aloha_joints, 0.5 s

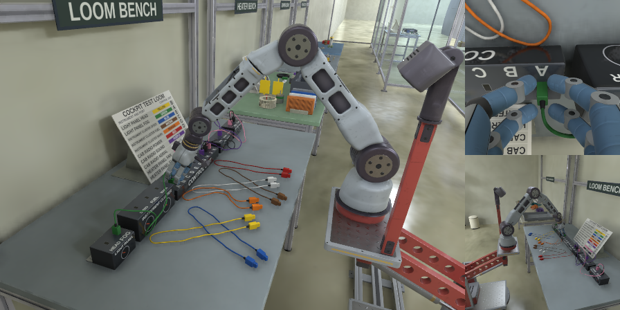R joints -11 36 103 -13 19 -68, 928 106 81, 40 0 -92, 0 100 0, 11, tips 18 -14 147, 18 13 146, -18 14 146, -18 -14 147. Torso joints 415. Base. Camera 421 1015 679, 27 -86 -44, -94 -33 4
[-0.189, 0.620, 1.797, -0.226, 0.330, -1.179, 0.09, 0.018, -0.014, 0.147, 0.018, 0.013, 0.146, -0.018, 0.014, 0.146, -0.018, -0.014, 0.147, 0.415, 0.000, 0.000, 0.000]

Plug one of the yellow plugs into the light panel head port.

[-0.197, 0.556, 1.802, -0.168, 0.448, -1.252, 0.10, 0.018, -0.014, 0.147, 0.018, 0.014, 0.146, -0.018, 0.015, 0.146, -0.018, -0.014, 0.147, 0.415, 0.000, 0.000, 0.000]
